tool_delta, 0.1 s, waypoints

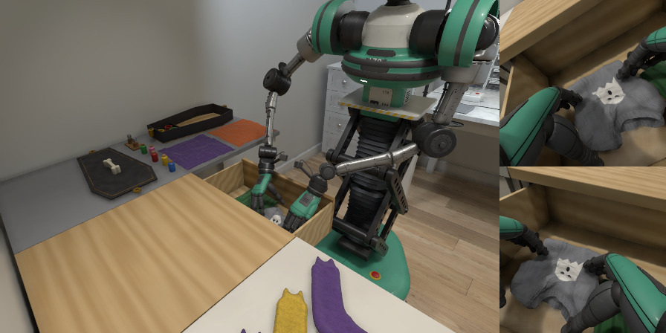R 53 692 872, 38 88 -30, -72 7 -69, 96, tips 15 -12 123, 22 106 124, 4 106 125, -13 107 122, -28 102 104. L 131 691 790, -8 98 19, 72 -8 69, 96, tips 15 12 123, 21 -106 124, 4 -106 125, -13 -106 122, -28 -103 103. Base. Camera 1330, -2 50 87, 100 5 0

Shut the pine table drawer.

R500500500499500499499t500501500i500499500m500500500r500500500l500503499 L500500499501500500500t500500500i500501500m500500500r500500500l500498499 B500500500
